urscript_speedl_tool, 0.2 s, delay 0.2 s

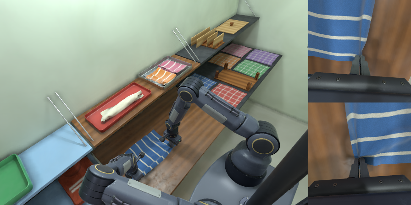R 21 999 627, -5 100 -5, -72 0 69, 3. L -195 975 413, 5 100 5, 72 0 -69, 2. Base. Camera 1013, -7 69 73, 100 10 0

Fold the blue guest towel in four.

speedl(in_tool([0.001, -0.026, -0.051, 0.00, 0.00, 0.00]), a=5) # right
rq_move(254) # right
speedl(in_tool([0.003, 0.033, -0.026, 0.00, 0.00, 0.00]), a=5) # left
rq_move(250) # left
set_base([0.000, 0.000, 0.00])
